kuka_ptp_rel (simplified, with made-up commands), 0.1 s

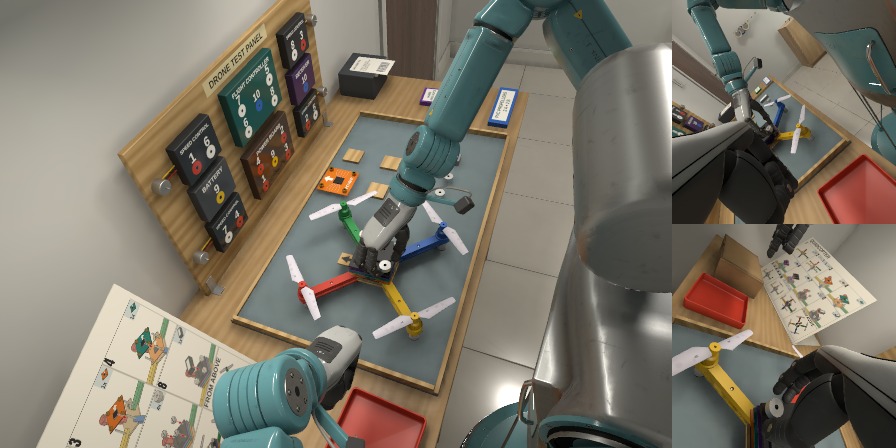R joints 153 22 -145 127 69 -11 57, 452 -59 103, 0 -1 -100, 52 86 0, 30, tips 15 25 124, 24 69 125, 7 70 125. L joints 136 71 -107 128 124 -61 -33, 396 194 183, 0 0 -100, -8 100 0, 0, tips 21 -44 80, 17 -47 124, 6 -43 74. Torso joints 171. Base. Camera 234 378 778, 38 -54 -75, -88 -47 -11

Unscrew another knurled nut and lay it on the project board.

R: PTP_REL {A1 -1.61, A2 1.71, A3 2.67, A4 0.96, A5 -2.72, A6 -4.46, A7 3.41}
R: GRIP(29.7)
L: PTP_REL {A1 0.04, A2 0.27, A3 0.02, A4 0.15, A5 0.01, A6 -0.07, A7 -0.07}
